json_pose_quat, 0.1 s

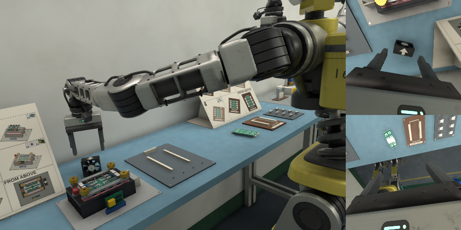R 298 -286 362, 0 0 -100, 0 -100 0, 110. L 565 413 95, 0 0 -100, 44 90 0, 78. Base. Camera -232 709 428, 73 -62 -28, -66 -75 -7
{"right": {"position": [0.298, -0.286, 0.362], "rotation": [0.000, -1.000, 0.000, 0.000], "gripper": 0.110}, "left": {"position": [0.565, 0.413, 0.095], "rotation": [0.001, 0.224, 0.975, -0.001], "gripper": 0.078}, "base": [0.000, 0.000, 0.000]}

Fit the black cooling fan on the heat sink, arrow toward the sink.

{"left": {"position": [0.566, 0.414, 0.082], "rotation": [0.001, 0.226, 0.974, -0.001]}}
